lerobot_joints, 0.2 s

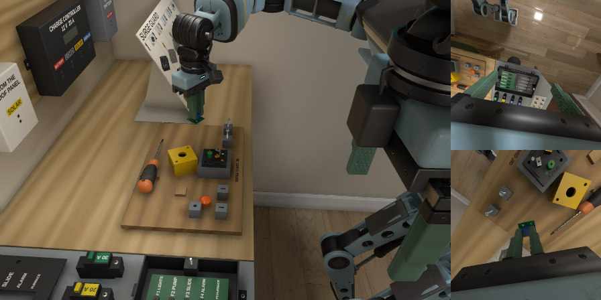R joints 126 38 -102 95 -84 83 -86, 539 -195 104, 0 0 -100, 61 79 0, 15. L joints 32 121 28 121 133 -97 41, 327 350 351, 0 0 -100, 0 100 0, 110. Torso joints 385. Base. Camera 468 561 578, -1 -79 -62, -100 -1 2
{"right_j1.pos": 126.4, "right_j2.pos": 37.8, "right_j3.pos": -101.5, "right_j4.pos": 95.4, "right_j5.pos": -84.3, "right_j6.pos": 83.0, "right_j7.pos": -85.7, "right_grip.pos": 13, "left_j1.pos": 32.0, "left_j2.pos": 120.9, "left_j3.pos": 27.9, "left_j4.pos": 120.7, "left_j5.pos": 132.7, "left_j6.pos": -97.3, "left_j7.pos": 40.6, "left_grip.pos": 100, "t1.pos": 384.8, "forward.pos": 0.0, "left.pos": 0.0, "turn_left.pos": 0.0}

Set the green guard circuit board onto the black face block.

{"right_j1.pos": 128.6, "right_j2.pos": 33.9, "right_j3.pos": -101.6, "right_j4.pos": 98.0, "right_j5.pos": -82.3, "right_j6.pos": 83.2, "right_j7.pos": -61.1, "right_grip.pos": 0, "left_j1.pos": 32.0, "left_j2.pos": 120.9, "left_j3.pos": 27.9, "left_j4.pos": 120.8, "left_j5.pos": 132.7, "left_j6.pos": -97.3, "left_j7.pos": 40.6, "left_grip.pos": 100, "t1.pos": 385.0, "forward.pos": 0.0, "left.pos": -0.2, "turn_left.pos": 0.0}
